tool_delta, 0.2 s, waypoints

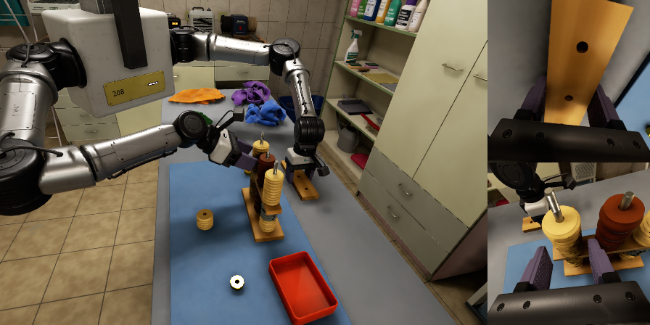R 31 391 575, 85 50 15, 17 0 -99, 52. L 210 538 686, 0 100 -1, -97 0 -23, 56. Camera 553, 3 58 81, 100 -5 0

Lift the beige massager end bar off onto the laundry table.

R510500523500500500500 L500500500500500500517
